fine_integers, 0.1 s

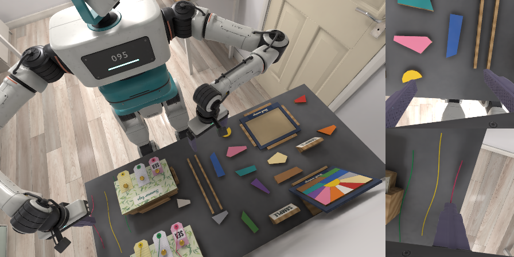R 494 -318 861, 0 0 -100, 19 -98 0, 0. L 378 190 908, 0 0 -100, 26 -96 0, 128. Base. Camera 680 73 1598, -47 10 -88, 36 93 -9
49426,-31797,86065,-31227,-3004,-69,0,37800,19007,90820,31126,4169,24,12756,0,0,0

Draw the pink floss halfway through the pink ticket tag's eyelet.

46521,-31933,88264,-31218,-3003,-2,3,37805,19010,90805,31129,4171,30,12756,0,-1,-4
